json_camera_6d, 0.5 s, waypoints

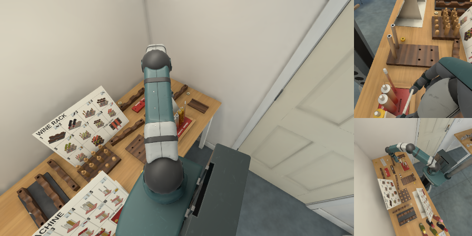R -49 -114 936, 60 63 50, -71 70 -3, 26, tips 15 18 125, 15 75 126, 6 43 71. Base. Head -65 55. Camera 940, 0 -58 -82
{"arm": {"position": [-0.049, -0.114, 0.936], "rotation": [0.369, 0.333, -0.868, -0.709, 0.704, -0.031], "gripper": 0.026, "thumb": [0.015, 0.018, 0.125], "index": [0.015, 0.075, 0.126], "middle": [0.006, 0.043, 0.071]}, "base": [0.000, 0.000, 0.000], "head": [-1.141, 0.956]}

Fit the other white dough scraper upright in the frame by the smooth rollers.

{"arm": {"position": [-0.029, -0.077, 0.986], "rotation": [0.576, 0.113, -0.810, -0.628, 0.696, -0.349], "gripper": 0.022, "thumb": [0.015, 0.020, 0.124], "index": [0.016, 0.072, 0.125], "middle": [0.006, 0.043, 0.070]}, "base": [0.000, 0.000, 0.000], "head": [-1.141, 0.956]}
